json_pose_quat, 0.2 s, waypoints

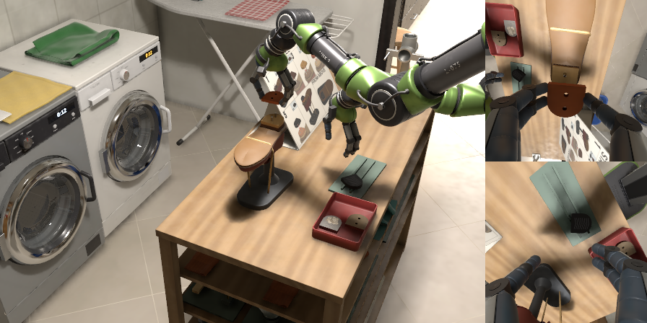R 514 -92 150, 1 -2 -100, -88 48 -1, 77, tips 0 -48 145, 12 46 147, -12 47 147. L 694 -16 290, -3 -6 -100, 100 4 -3, 49, tips 0 33 146, 12 -33 147, -12 -34 147. Base. Camera 70 1201 1019, 42 -71 -57, -86 -51 -1
{"right": {"position": [0.514, -0.092, 0.150], "rotation": [0.001, 0.509, -0.861, 0.009], "gripper": 0.077, "thumb": [0.000, -0.048, 0.145], "index": [0.012, 0.046, 0.147], "middle": [-0.012, 0.047, 0.147]}, "left": {"position": [0.694, -0.016, 0.290], "rotation": [0.009, 0.692, 0.721, -0.033], "gripper": 0.049, "thumb": [0.000, 0.033, 0.146], "index": [0.012, -0.033, 0.147], "middle": [-0.012, -0.034, 0.147]}, "base": [0.000, 0.000, 0.000]}

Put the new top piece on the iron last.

{"right": {"position": [0.471, -0.100, 0.099], "rotation": [0.000, 0.463, -0.886, 0.003], "gripper": 0.078, "index": [0.012, 0.047, 0.147]}, "left": {"position": [0.689, -0.049, 0.282], "rotation": [0.001, 0.699, 0.715, 0.001], "gripper": 0.035, "thumb": [0.000, 0.022, 0.144], "index": [0.012, -0.024, 0.145], "middle": [-0.012, -0.025, 0.145]}}
